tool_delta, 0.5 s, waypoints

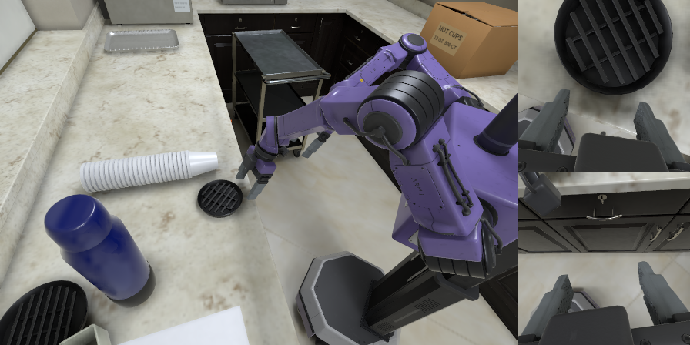R 178 557 639, -52 82 -23, -41 0 91, 77. L 3 606 495, -36 92 -18, -44 0 90, 77. Camera 636, 5 74 67, 100 -7 0

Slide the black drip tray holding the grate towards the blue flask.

R500500500 L497500507500500500500
